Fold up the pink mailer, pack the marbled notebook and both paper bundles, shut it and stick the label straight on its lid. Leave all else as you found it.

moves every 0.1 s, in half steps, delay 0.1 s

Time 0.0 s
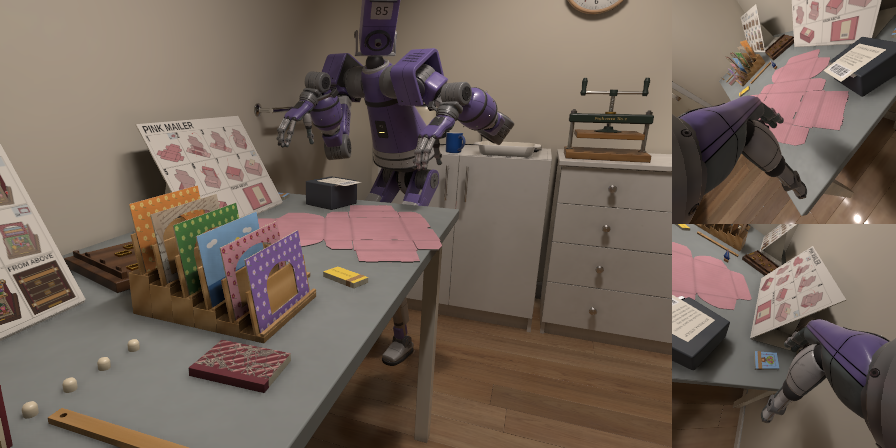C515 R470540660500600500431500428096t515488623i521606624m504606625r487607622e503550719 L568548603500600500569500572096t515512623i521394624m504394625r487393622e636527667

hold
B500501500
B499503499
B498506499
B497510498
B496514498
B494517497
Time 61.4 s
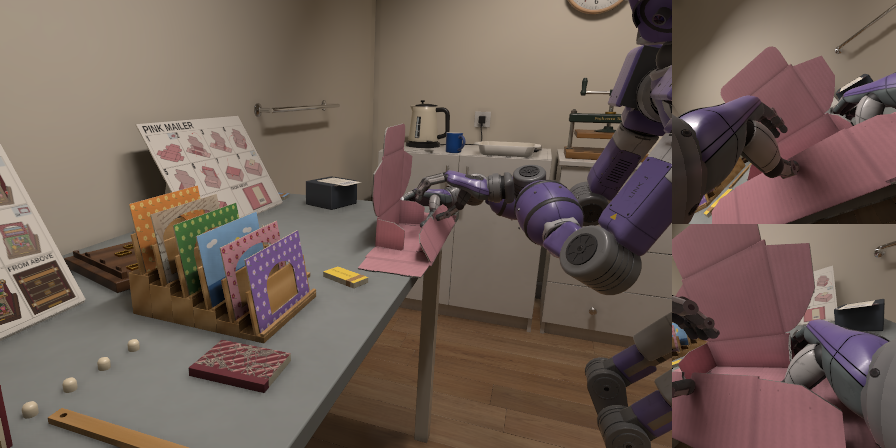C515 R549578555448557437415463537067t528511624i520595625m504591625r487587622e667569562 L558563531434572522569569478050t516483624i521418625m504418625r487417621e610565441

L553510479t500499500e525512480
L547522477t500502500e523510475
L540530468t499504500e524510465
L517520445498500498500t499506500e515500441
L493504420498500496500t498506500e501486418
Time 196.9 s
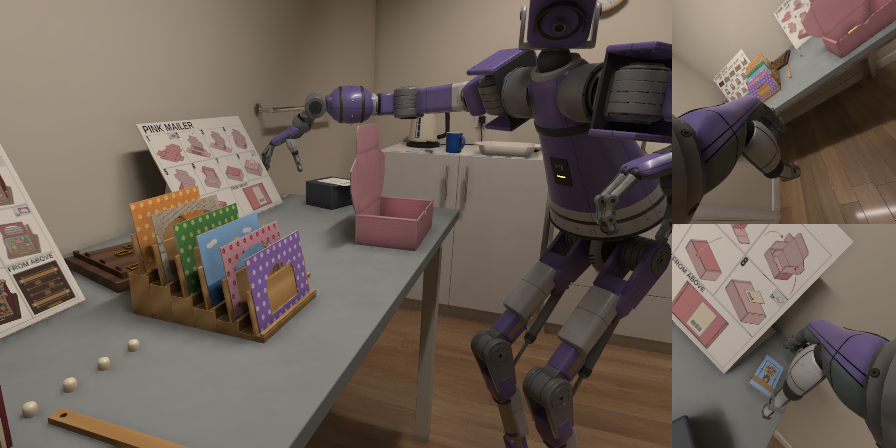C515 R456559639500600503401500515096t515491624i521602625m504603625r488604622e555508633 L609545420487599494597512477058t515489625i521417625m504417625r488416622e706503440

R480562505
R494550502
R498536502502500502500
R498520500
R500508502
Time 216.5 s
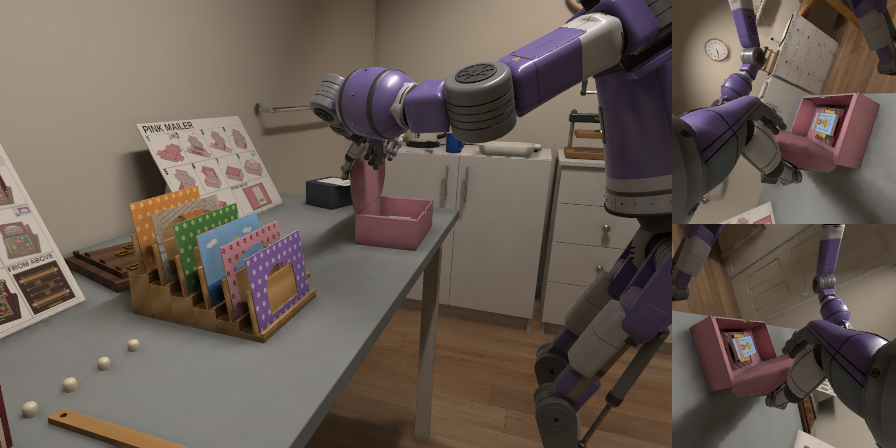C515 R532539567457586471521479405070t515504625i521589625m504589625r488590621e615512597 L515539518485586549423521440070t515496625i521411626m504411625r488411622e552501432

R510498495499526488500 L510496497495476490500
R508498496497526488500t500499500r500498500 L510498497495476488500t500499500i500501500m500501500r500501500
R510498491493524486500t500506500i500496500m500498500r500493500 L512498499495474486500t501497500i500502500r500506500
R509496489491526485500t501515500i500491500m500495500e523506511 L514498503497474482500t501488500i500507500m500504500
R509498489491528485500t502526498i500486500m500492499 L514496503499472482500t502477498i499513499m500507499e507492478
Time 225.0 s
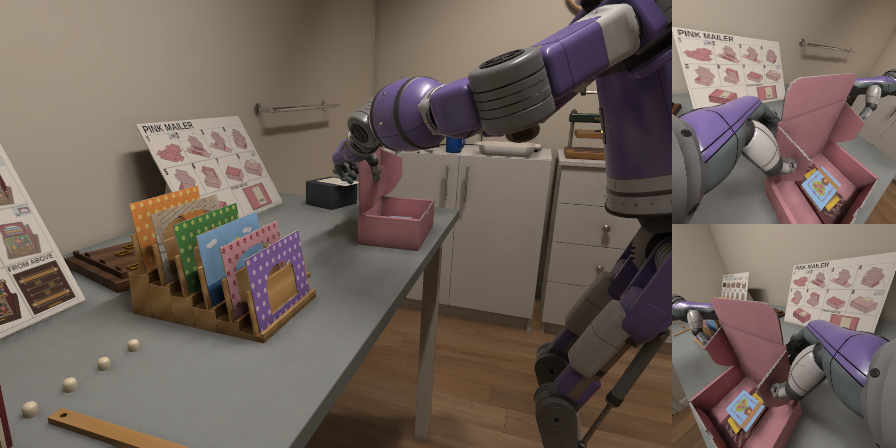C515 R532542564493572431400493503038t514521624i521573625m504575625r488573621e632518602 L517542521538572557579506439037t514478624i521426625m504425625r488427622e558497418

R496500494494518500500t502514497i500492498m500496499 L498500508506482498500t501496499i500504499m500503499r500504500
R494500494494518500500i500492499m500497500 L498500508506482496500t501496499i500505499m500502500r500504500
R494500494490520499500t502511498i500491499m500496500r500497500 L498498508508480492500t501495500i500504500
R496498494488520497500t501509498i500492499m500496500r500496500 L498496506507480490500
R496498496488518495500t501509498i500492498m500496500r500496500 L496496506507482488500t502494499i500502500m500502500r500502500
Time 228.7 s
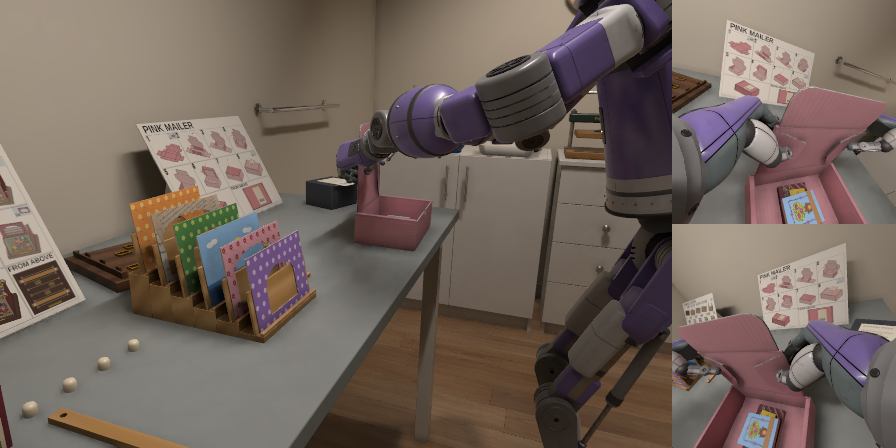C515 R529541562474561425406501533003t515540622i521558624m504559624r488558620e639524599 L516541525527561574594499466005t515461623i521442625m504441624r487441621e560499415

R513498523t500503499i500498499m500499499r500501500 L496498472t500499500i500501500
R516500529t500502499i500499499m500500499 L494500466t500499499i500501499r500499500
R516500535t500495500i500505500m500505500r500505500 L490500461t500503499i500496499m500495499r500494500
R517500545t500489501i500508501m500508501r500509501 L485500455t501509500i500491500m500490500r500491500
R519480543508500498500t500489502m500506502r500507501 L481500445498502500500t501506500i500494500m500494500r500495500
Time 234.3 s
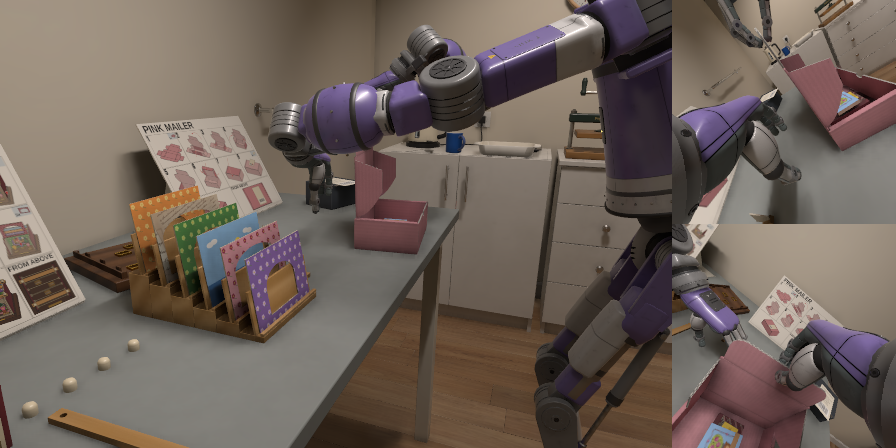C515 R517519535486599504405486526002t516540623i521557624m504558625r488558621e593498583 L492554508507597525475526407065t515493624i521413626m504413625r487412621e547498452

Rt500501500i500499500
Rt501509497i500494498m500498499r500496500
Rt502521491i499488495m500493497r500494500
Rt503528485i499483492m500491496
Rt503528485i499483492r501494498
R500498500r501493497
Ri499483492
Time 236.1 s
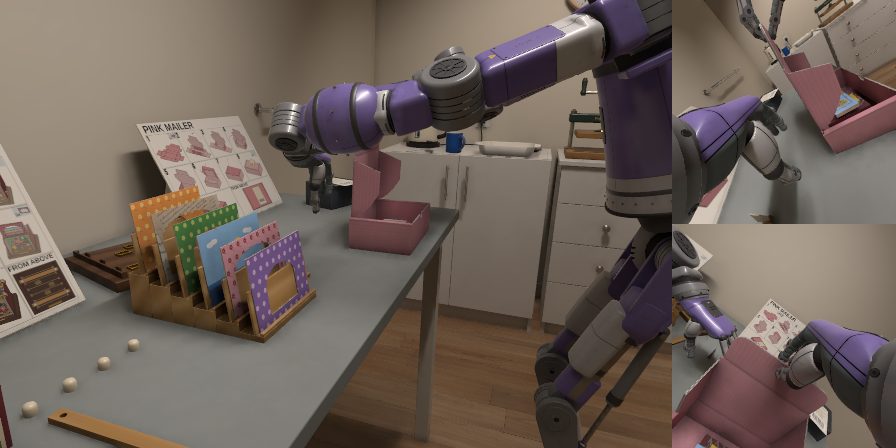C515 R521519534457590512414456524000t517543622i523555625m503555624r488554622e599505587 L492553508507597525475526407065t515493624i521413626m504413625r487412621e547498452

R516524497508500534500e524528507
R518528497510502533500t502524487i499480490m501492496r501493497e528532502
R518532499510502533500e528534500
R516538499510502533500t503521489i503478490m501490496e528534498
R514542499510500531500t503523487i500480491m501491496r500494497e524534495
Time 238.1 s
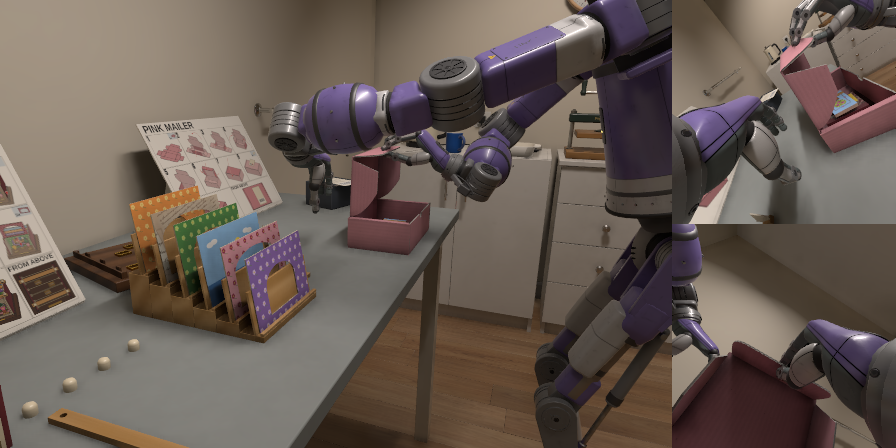C515 R531531530406524526477403506000t516544622i519557625m503557625r487556622e613523583 L492553508507597525475526407065t515493624i521413626m504413625r487412621e547498452

R536504492
R536514492500502502500
R536518492500502508500
R536524492503500510500
R534526492503500510500
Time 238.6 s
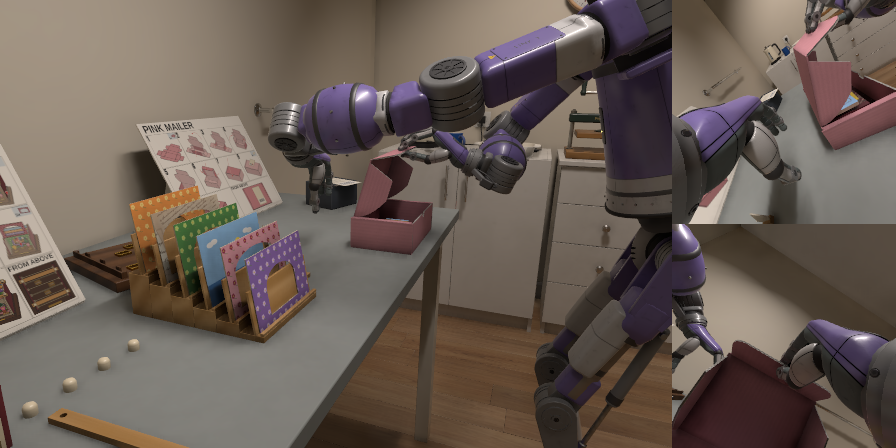C515 R541532528407528525473404507000t516545621i518557625m504557625r487556622e617525584 L492553508507597525475526407065t515493624i521413626m504413625r487412621e547498452

R534530492503500510500
R532530492501502510500
R530532492500502508500
R528532494502502508500e527524484
R528534494502500506500e531524484
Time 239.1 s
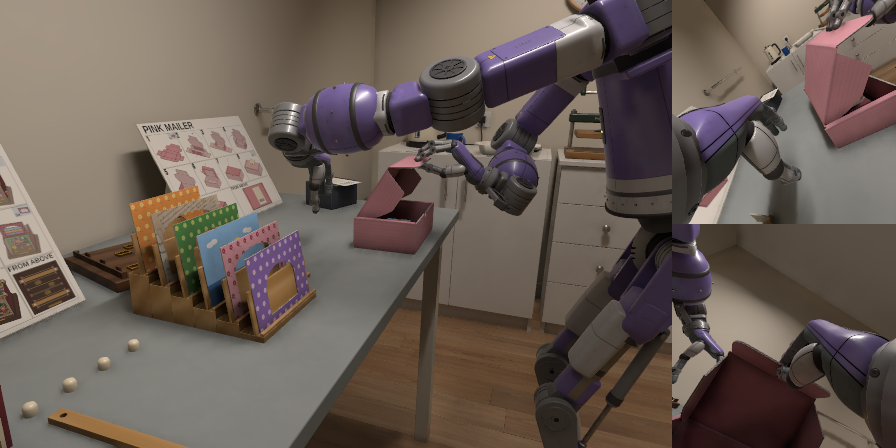C515 R550538525405518526483402505000t516544622i519557625m504557625r487557623e621530580 L492553508507597525475526407065t515493624i521413626m504413625r487412621e547498452

R526532496500500506500e529522484
R516522499t503528484m501492497r500495498e519514489
hold
R498504502
hold
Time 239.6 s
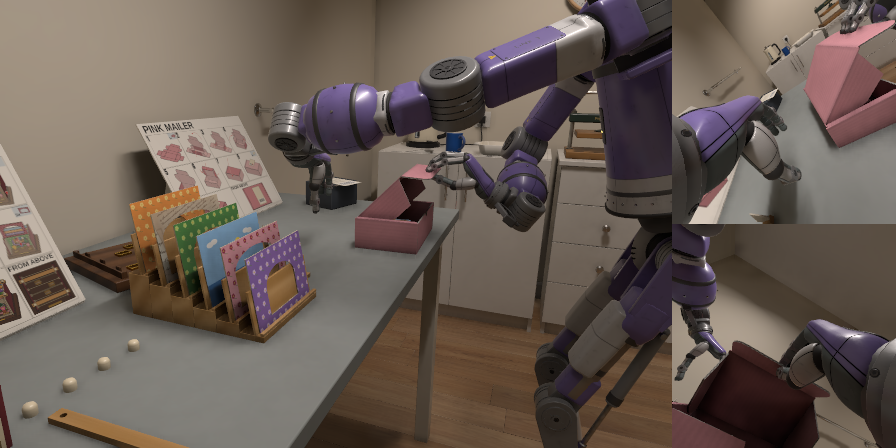C515 R555543524404513526488401503000t516544622i518557625m504558625r486557623e627534578 L492553508507597525475526407065t515493624i521413626m504413625r487412621e547498452

L502502504t500503500i500497500m500498500r500497500
L515510523500502500500
L531518544
L539522556500502500500t500503500i500497500m500496500r500497500e510520493
L539524556500504500500m500497500
L542528560t500505500i500495500m500495500r500496500
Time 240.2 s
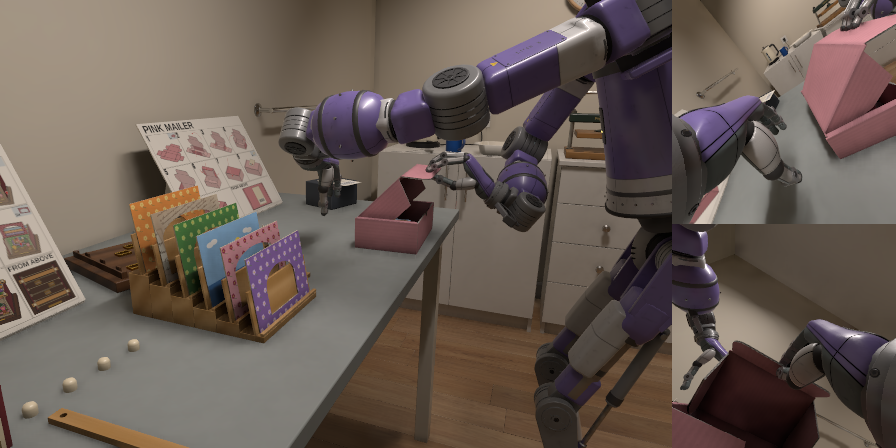C515 R555543524404513526488401503000t516544622i518557625m504558625r486557623e627534577 L498557516507597525474526407072t515496624i521410626m504410625r487409621e548502451

L546536565500502500500t500503500i499497500m501498500r500498500
L546542565t500503500i499497500m501497500r500497500
L543548558i500499500m500499500
L538546538
L531538514
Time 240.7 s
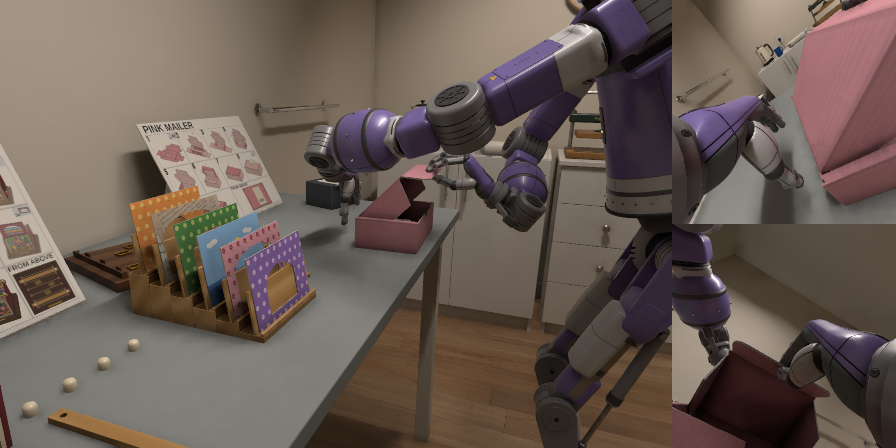C515 R555543524404513526487401503000t516544622i518557625m504558625r486557623e627534577 L510567532508597525472526408082t515501624i521405626m504405625r487404621e552509456

L520522501
L514510497
L510502495
L510502495
L506502498
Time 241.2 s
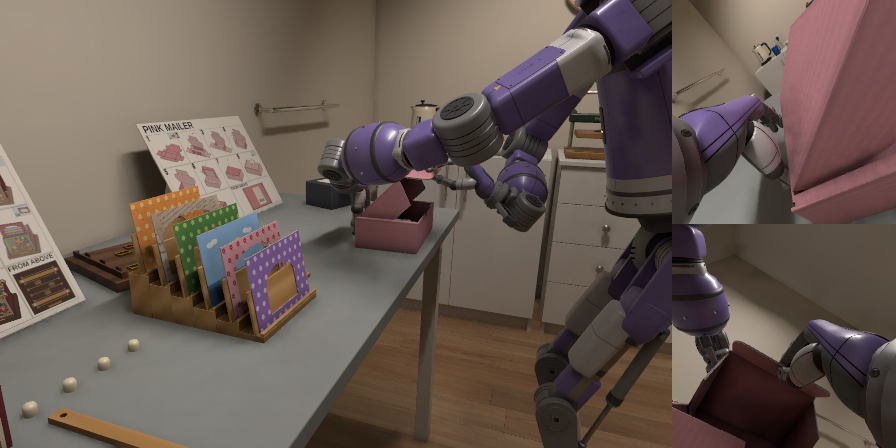C515 R555543524404513526487401503000t516544622i518557625m504558625r486557623e627534577 L516572534507597525472526407082t515502624i521405626m504405625r487404621e554513453

hold
L502502500
hold
R498504502500502498500t503522489i501485494m500494498r501496499 Lt502500500
R502506500498506494500t501508497i501495498m500498499r500499500
R506506500495512488500t500499500i500501500m500501500r500501500e519516487
R508504500493512482500i499501500 Lt502500500e496494496
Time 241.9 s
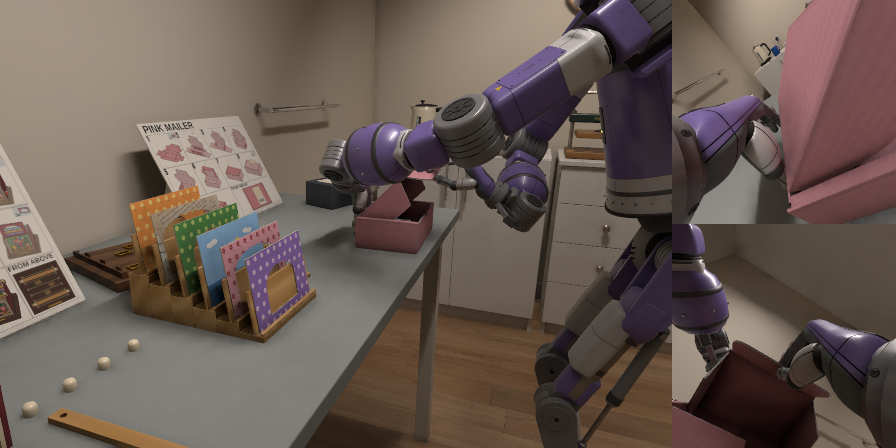C515 R556543524405514527486401504000t516543622i519557625m504558625r486557623e627535577 L516572533508597525472526408082t514502624i521405626m504405625r487404621e555513453

R508504500491508481500 Li500500499
R506500500487504479500t500501500m500500499r500501500
R504500500484502475500t500499499i500502499m500503499r500503499 Lt499500500
R504500502482500473500t500490500i501509499m500509499r500513500
R504498504480498473500t500492501i501504500m500504500r501504499 Li500500501
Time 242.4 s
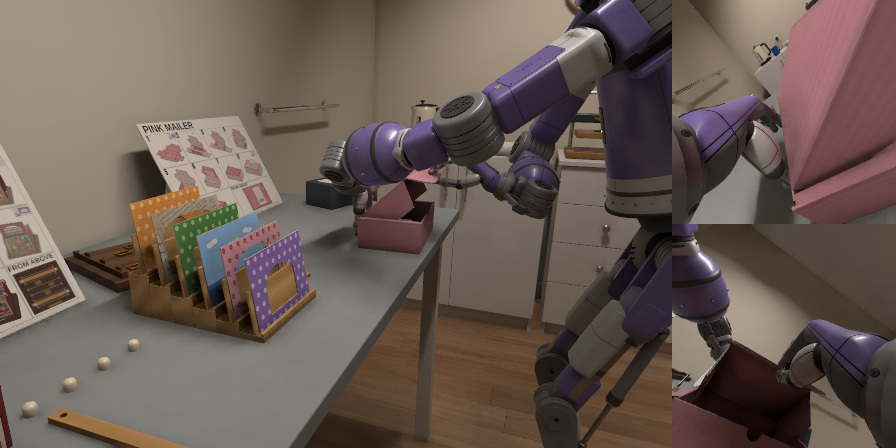C515 R558545524411535530469406515005t515540623i518560625m504561625r486560623e632537576 L517572533507597525472526408081t516501624i521405625m504405625r487404621e554512452

R502496504480498471500t500488501i502508500m500506500r501505499
R502496502480498469500t500492501i502505500m500504500r501502499e503496512
R502494502480496469500t500491501i502506500m500508500r501506500
R500492504480496469500t500495501i501502500r501503500
R498492506480496469500t500493500i500504500m501508500r500506500
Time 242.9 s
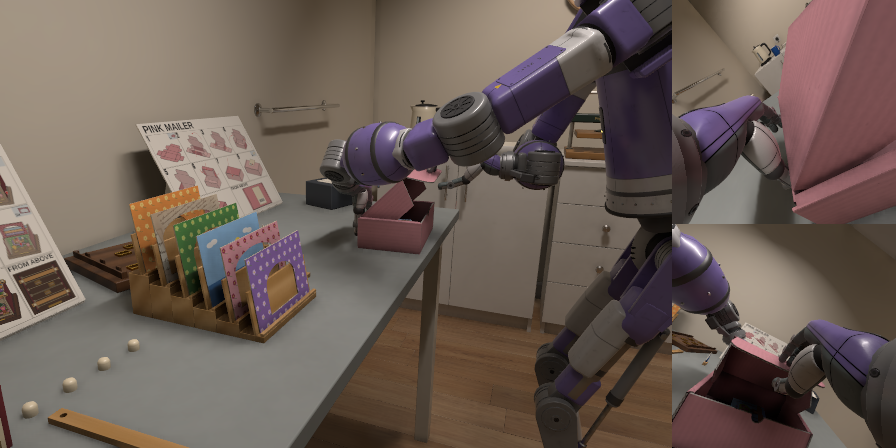C515 R559545524424562519444422530030t515526624i521571625m504572625r487570622e634536579 L517572533507597525472526408082t515502624i521405626m504405625r487404621e554512452

R496492506480494467500t500496500i500503500m500502500e493492514
R494492506482494467500t500494500i500505500m500501500r500507499e485488513
R492490508486494467500r500506499e481488509
R490490509486494465500t500495500i500504500m500502500r500504500e478488507
R488490509488494463500t500497500r500501500e472488504
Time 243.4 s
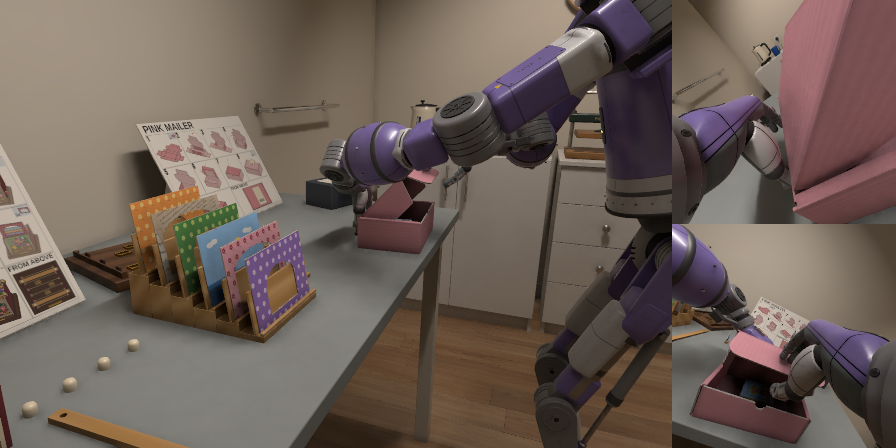C515 R559543525446584504423448537044t515518624i521576625m504577625r488579621e632534582 L517572533507597525472526408082t515502624i521405626m504405625r487404621e554512452

R486488509488494463500t500496500i500504500m500506501r500502501e468484502
R485490511488494465500i500502500r500501500e468484502
R481490511488494465500t500495500i500505500m499510501r500504500e464482500
R477494511488494465500t500498500i500502500m499507501r500501500
R475502514488494465500t500495500i500505500m499512501r500506500
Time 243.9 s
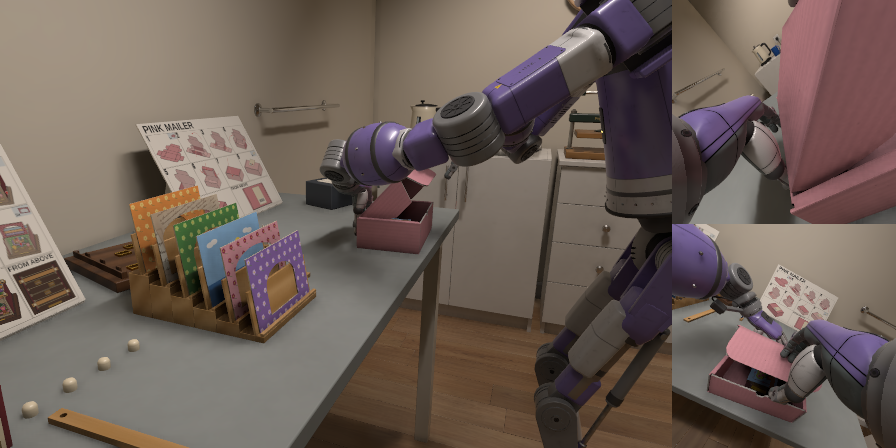C515 R556540527476597491409481537053t515512624i521581625m504580625r488582621e624530583 L517572533507597525472526408082t515502624i521405626m504405625r487404621e554512452

R477514513486494469500t500498500i500502500m500509501r500504500
R483526511487496479500t500496500i500505500m500513501r500507500
R486540509491496488500i500506500m500515501r500508500
R492550506502498502500i500507500m500518501r500510500 Li503499499
R496552502509498514500i500508500m500520501r500512500 Lt505501500
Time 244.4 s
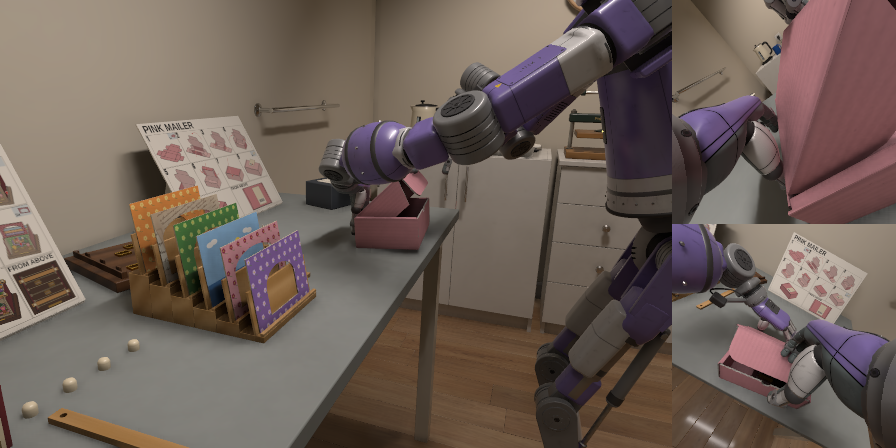C515 R554541529496598481406503533058t515507624i521582625m504578624r488582621e620528583 L515572534507597525473526407081t511501624i516406625m504405625r487404621e554512453

R496542502i500509500m500523501r500513500 Lt507501501i506498500
R490530503500498500500i500510500m501525501r500513500 Lt509501500i508497500
Ri500511500m501527501r500514500 Li509497500
Ri500511500m501528501r500514500 Lt510500500i510497500
Ri500511500m501529500r500514499 Lt510501500i511497500
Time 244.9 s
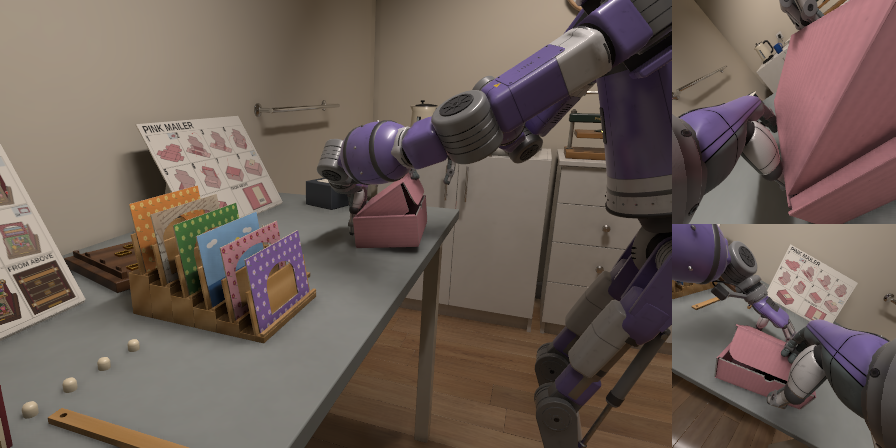C515 R555545529486598486406492533060t515507624i521584625m504579624r488584622e625530584 L514572533507597524474525407080t511501624i515407625m503405625r487404621e554512454

Ri501511499m502529499 Lt511502500i512496500
Rm502528499 Lt511502500
Rm502528498r499511499 Lt510503500i512496500
Lt510503501i513496500
Rm502527498r499508500 Li513496500
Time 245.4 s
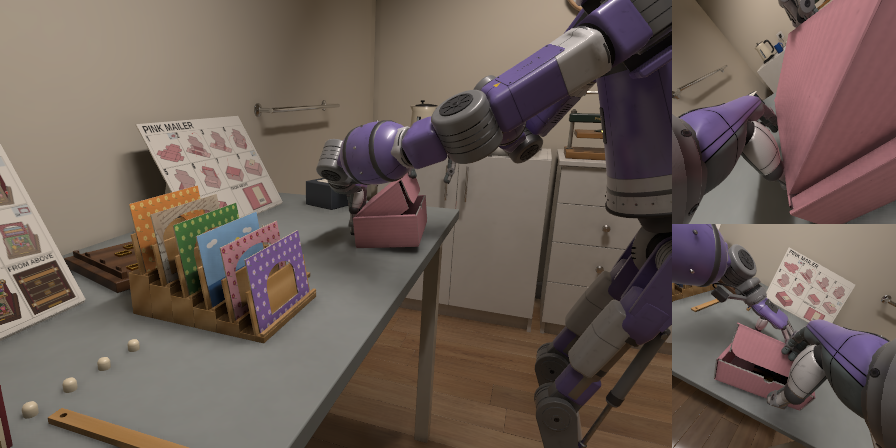C515 R555544529485598486406490533065t515506624i521589625m504585625r488590621e625530584 L514572533507597524475526407080t514501624i516406625m503405625r487404621e554512454

Ri500506500 Li514496500
Ri500505500r499506500 Li514497500
Ri500504500r498505500 Lt503498500i507501500m500501500
Ri500503499r498504500 Lt501492501i504505501m500502500
R486532505t500502500m501516500r499504500 Lt501487501i503508501m500504500
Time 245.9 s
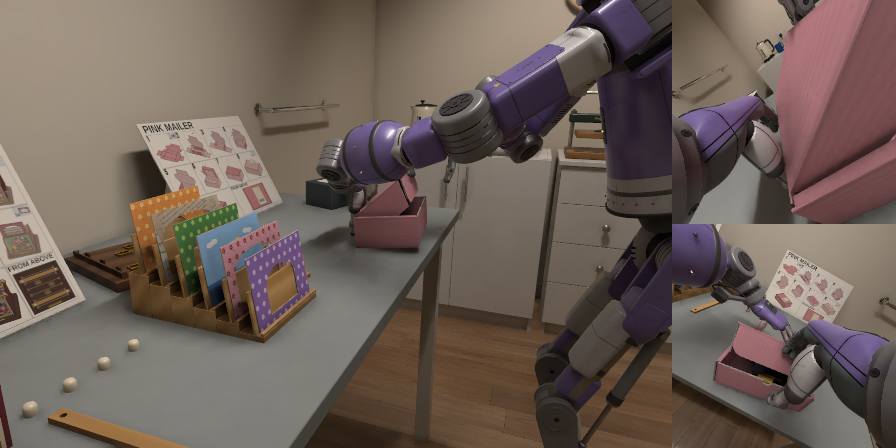C515 R555544529483598487406489534067t515506624i521590626m504587626r488592622e625530584 L514572533507597524475525407084t515503625i518405625m504405625r487404621e554512454

R496526502t500503500i500497500m500501500r500497500 Lt503488501
R506518498t500504500i500494500m500497500r500494500 Lt504494501i506503501m501501500
R516508495t500505500i500494500m500497500 Lt503499500i506500500m501498500
R521494491t500503500i500499500m500501501r500495500 Lt502503500i505498500
R523478489504498496500t501513499i500494500m500497500r500495500 Lt501507499i502496499m500498500r500502500
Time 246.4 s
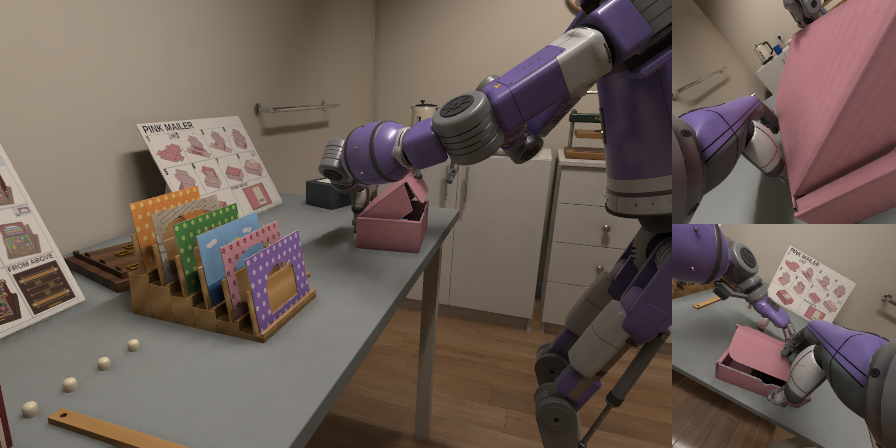C515 R557544528487598486406492533056t515510624i521583625m504579625r488584622e626531584 L516572534508597525474526407069t514493625i518410626m504408625r487404621e554512452

R525462488512498499500t501522497i500488499m500493499r500495500e469488490 Lt500508499i502495500m500498500r501500500
R518462493514500503500t502529494i500483498m500490498e465486490
R506482498508500502500t499494501i500500501m500500501r500498500 Li502497500
Rt499484503i500506501 Lt500501500
Li501500500
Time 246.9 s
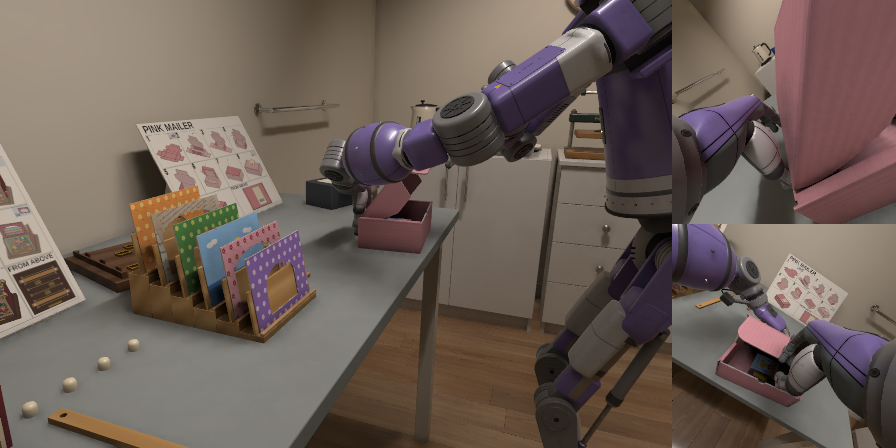C515 R562537526486599494406489532022t516534621i521570624m504573624r488578622e620529581 L517572533507597525472526407082t515502624i521403625m504405625r488404621e554512452

R500500500500500500500m500503501
Rm500503500
R500494500504500502500m500503500 Li501501500
R500484500510500503500m500503500
R499474488512498505500e443452513 Li500501500
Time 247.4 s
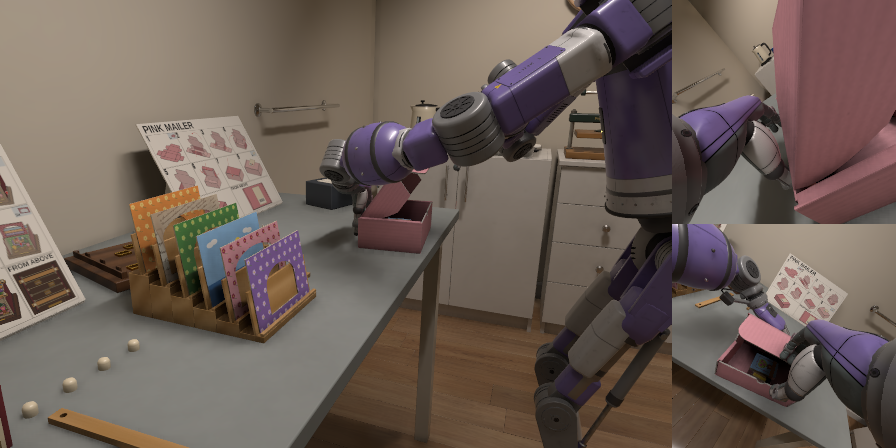C515 R562536527486599495406488532045t515517624i521577625m504577625r488578622e620529581 L516572533507597525472526407082t515502624i522404625m504405625r488404621e554512452

R499474486512498503500m500499500e405388548
R500484506512502501500m500499500e413374553
R501496516508504500500e458426531
Re489476511
L500498500
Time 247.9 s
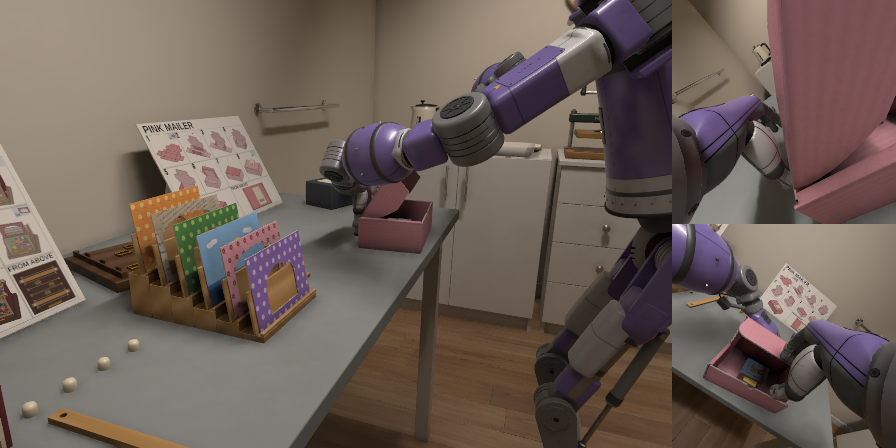C515 R562532527483598506407482531046t515516624i521577625m504577625r488578622e603508589 L517573533508597525472526408082t515502624i521405625m504405625r488404621e554512452

hold
R494496500498500498500t500497500i500503500m500502500r500503500 Li499500500
R484484505498498494500
R471478512493496490500t500496500i500505500m500504500r500505500
R459484516487496491500t500497500m500504500
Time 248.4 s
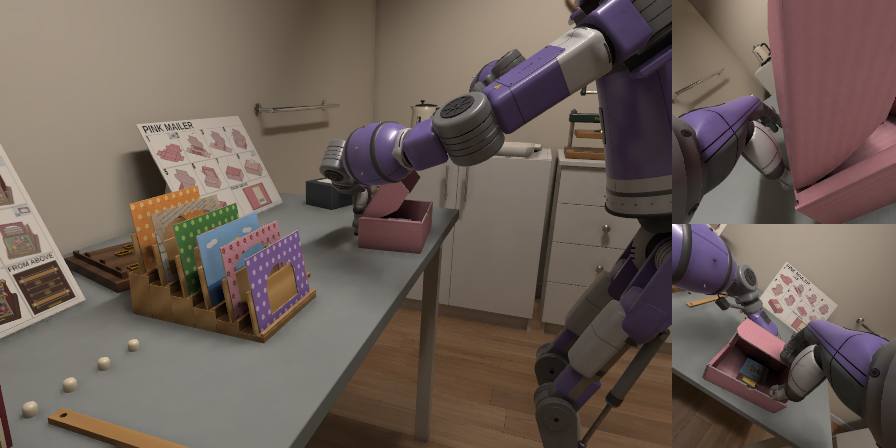C515 R561530527485599505406484530050t515514624i521579625m504579625r488580622e602507589 L517572533507597525472526408082t515502624i521405625m504405625r488404621e554512452

R449490519481498491500t500496500i500504500m500504500r500504500
R445496521477498491500t500496500i500503500m500503500r500503500 Li501500500
R445502521477496491500t500496500i500504500m500504500r500503500
R449508521477496491500e517496521
R459514518480498493500r500502500e515498515
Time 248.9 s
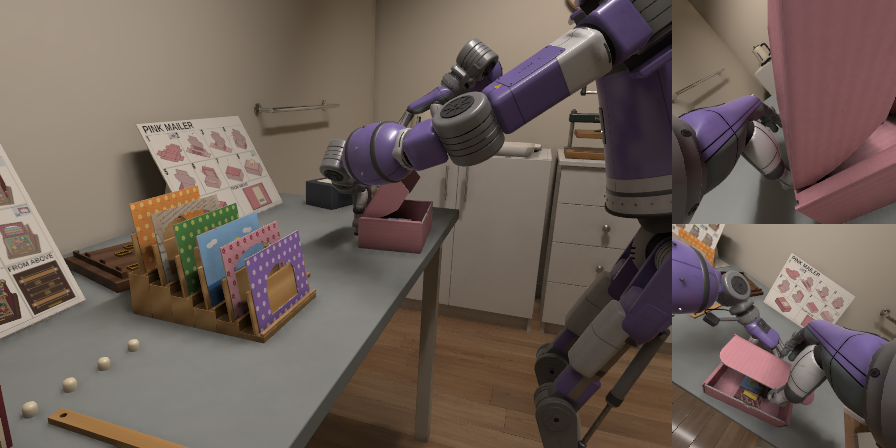C515 R548528532494599488404498528061t515509625i521585625m504585625r488585622e606505595 L516572534507597525472526408082t515502624i521405625m504405625r488404621e554512452

R471522512486500495500r500501500
R486528507490500495500
R500528502494500496500
R510528497498500498500
R514528495
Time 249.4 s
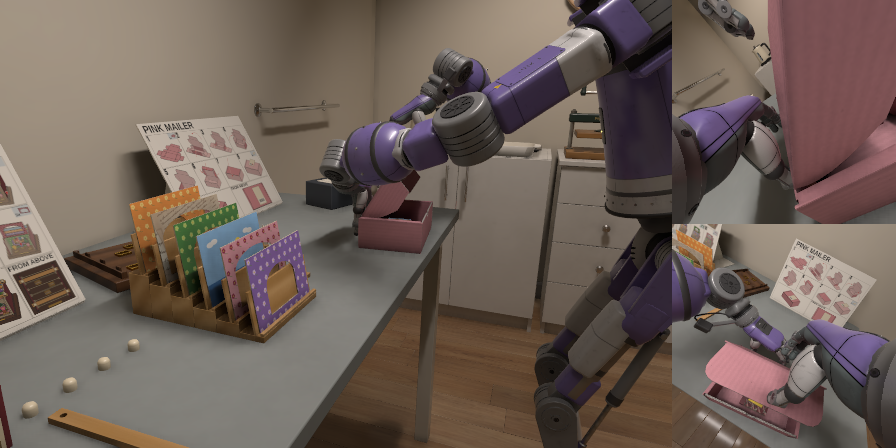C515 R542533534500597476404507527064t515507625i521586625m504586625r488587622e609506597 L516572533507597525472526408082t515502624i521405625m504405625r488404621e554512452

R516526495t500499500
R518524495
R518524493502500502500i500501500m500501500r500501500
R518524493504500504500
R518526495506500506500t500499500i500501500m500501500r500501500
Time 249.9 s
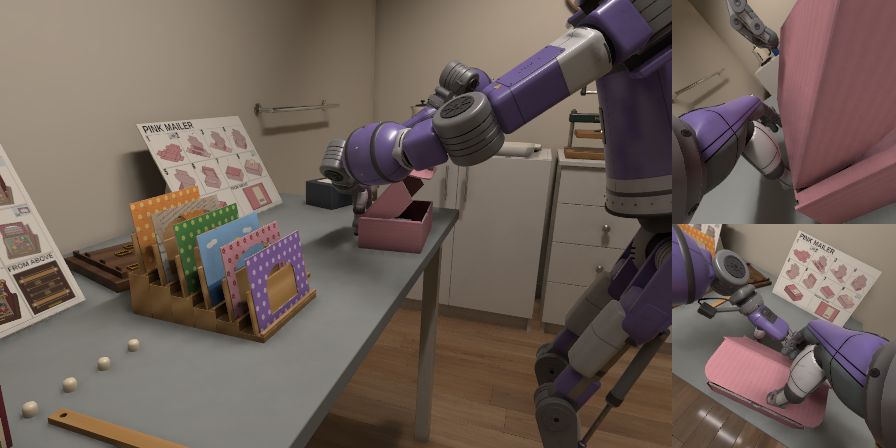C515 R546540533500597476404507527065t515506624i521587625m504587625r488587622e613510597 L516572534507597525472526408082t515502624i521405625m504405625r488404621e554512452

R518526495509500510500i500501500m500501500r500501500
R518526493511500513500t500498500r500501500
R520526493511500515500
R520526493511500519500e518516499
R520526493514500525500
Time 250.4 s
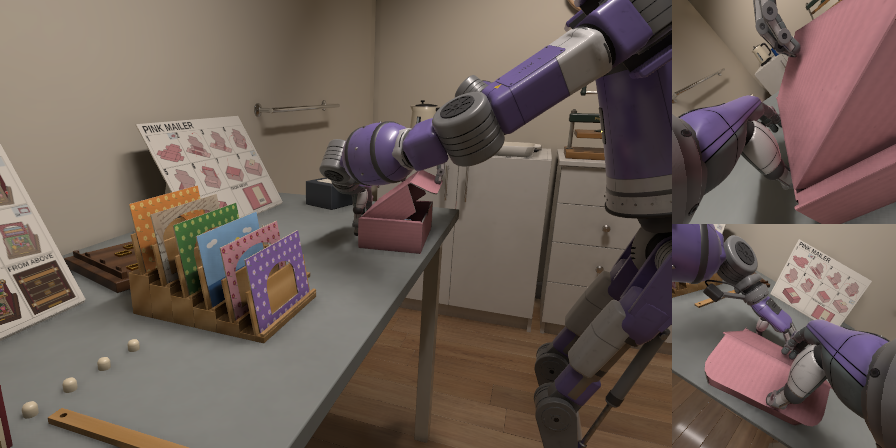C515 R550547531491598484404495527068t515505625i521588625m504588625r487588622e617515596 L516572533507597525472526408082t515502624i521405625m504405625r488404621e554512452

R516522493511500523500
R510512497
R502504500502500504500
R500502500
hold
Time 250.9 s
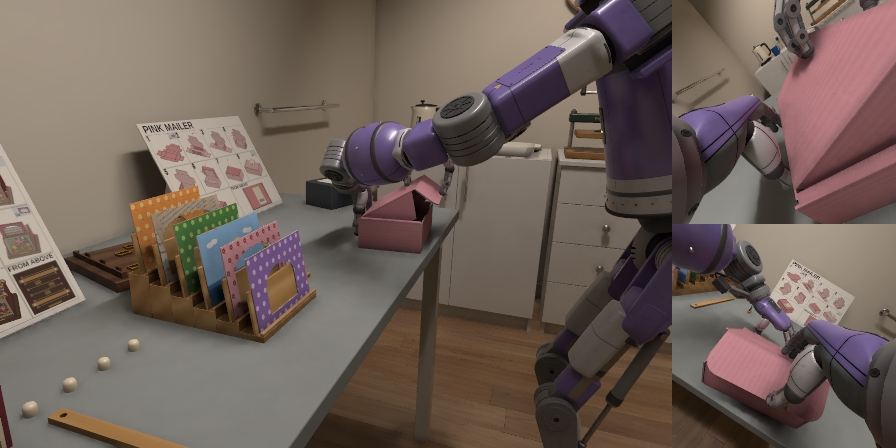C515 R553551530476597491406479526069t515505625i521588625m504589625r487588622e621519596 L517572533507597525472526408082t515502624i521405625m504405625r488404621e554512452

Rt500500499
R500502502502500506500t500502500i500499500r500497500
R500506502507502520500t500507500i500496500m500498500r500494500
R496508504510502525500i500495500
R490512505509502521500t500508500m500497500r500501500
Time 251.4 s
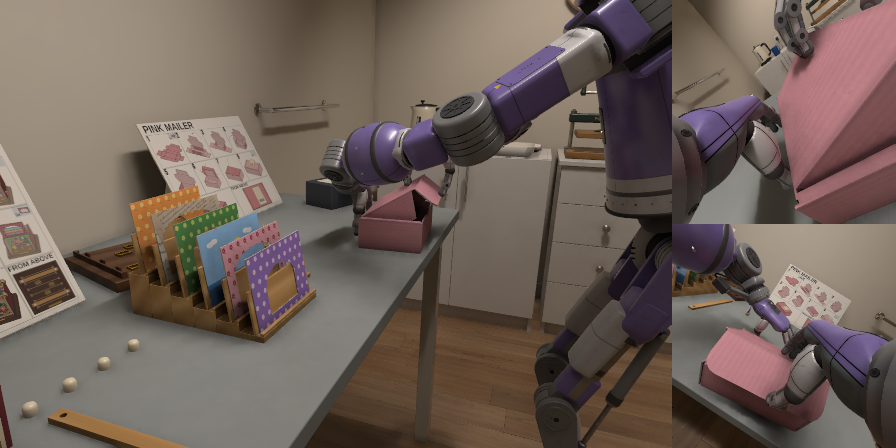C515 R553551531470595494407473526066t516506624i521586625m504588625r487586622e622520596 L516572533507597525472526408082t515502624i521405625m504405625r488404621e554512452

R482514507505500512500i500496500m500496500r500499500
R478514507500500502500t499505500e494494502
R477512509498500496500t500503500i500498500r500499500
R475512510497500490500t499502500m501500500
R475510510495500486500i499500500m500501500
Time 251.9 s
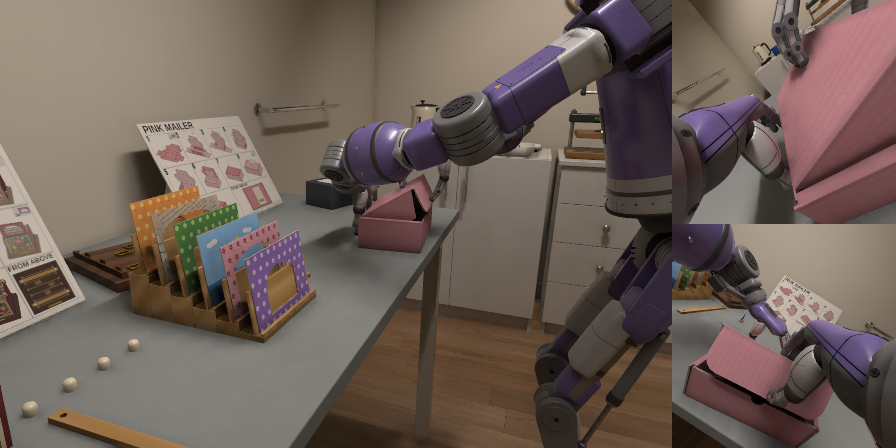C515 R548554532462593497410464525060t516509624i521582625m504584625r488584622e623520595 L516572533507597525472526407082t515502624i521405625m504405625r488404621e554512452

R475508510493500482500t499502500
R476506507493500484500i500501500
R486504505
Rt500503500
hold
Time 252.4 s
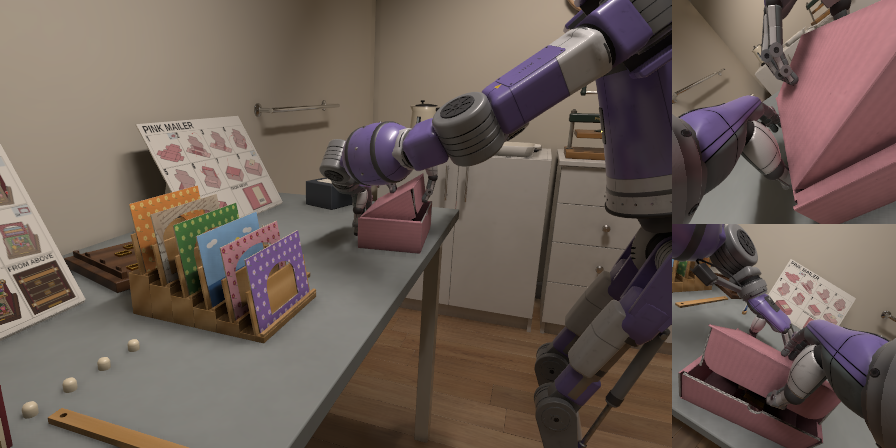C515 R544556534473596493407476527063t515506624i521583625m504585625r488584622e620518596 L516572533507597525472526407082t515502624i521405625m504405625r488404621e554512452

Rm500499500
R500506500500500502500t500502500
R504512500502500506500t500501500m500501500
R510516497504500506500t500507500i500497500m500499500r500495500 Li500501500
R510518497500500498500t499511500i500495500m500498500
R510516497495500486500i500495500m500496500r500499500
